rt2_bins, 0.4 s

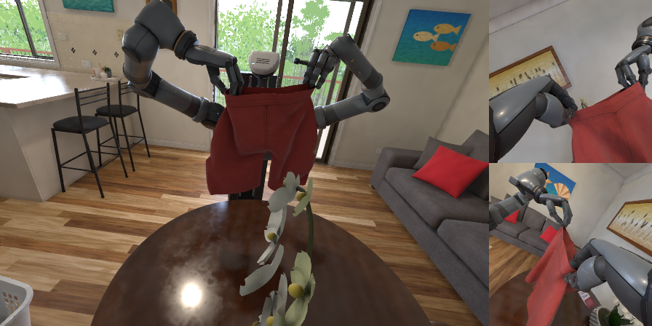R 454 -168 1225, -6 37 -93, 33 89 33, 0, tips 16 42 122, 24 52 125, 6 52 124, -13 48 121. L 434 41 1269, 59 -43 -68, -69 18 -71, 0, tips 15 -47 121, 24 -55 125, 6 -56 125, -13 -49 121. Camera 1040 -213 1327, -88 15 -45, 12 99 9

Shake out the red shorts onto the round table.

0 122 127 138 123 114 124 255 128 128 128 128 128 128 128 128 128 128 128 128 131 134 121 153 152 144 255 128 128 128 128 128 128 128 128 128 128 128 128
